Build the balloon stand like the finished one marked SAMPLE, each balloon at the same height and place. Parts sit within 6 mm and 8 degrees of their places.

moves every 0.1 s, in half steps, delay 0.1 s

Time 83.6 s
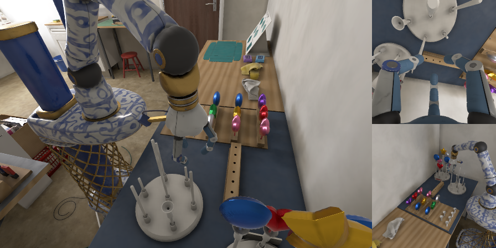C540 R503590331504600503548495588046t500469646i527515647m473515647e445499382

R505530607500500502500
R505532607
R505536607
R505538605500498502500
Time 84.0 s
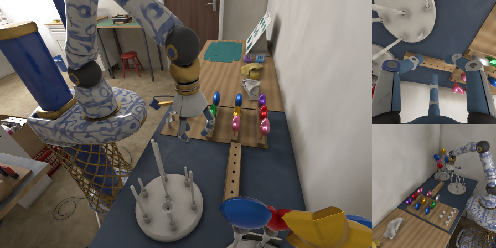C540 R504597353503600503548496587046t500469646i527515647m473516647e443494393

R505538605498498502500
R503538605
R500540604
R499542604500500502500
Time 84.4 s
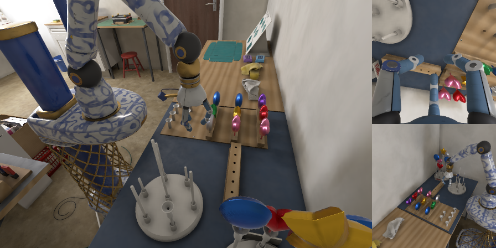C540 R504605376502600502548498588046t500469646i527515647m473516647e443492400

R499542604
R497542606
R493542605500500500500
R490542603
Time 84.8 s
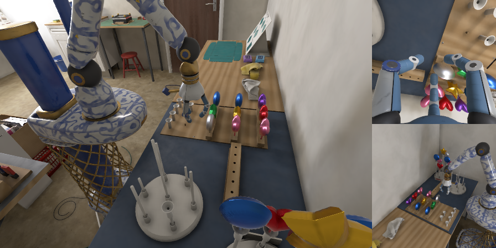C540 R504614398501600501548498588046t500469646i527515647m473516647e445493407

R490542603500500500500
R488544602500500502500
R486544602e522518555
R481542599
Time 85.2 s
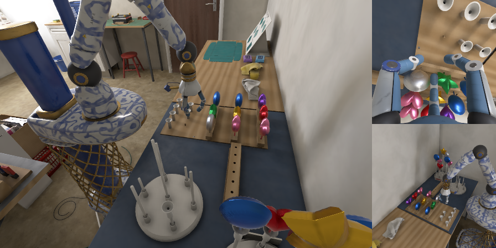C540 R501623419501600500548500588046t500469646i527515647m473516647e450496416

R481536585
R483530564
R490518536
hold
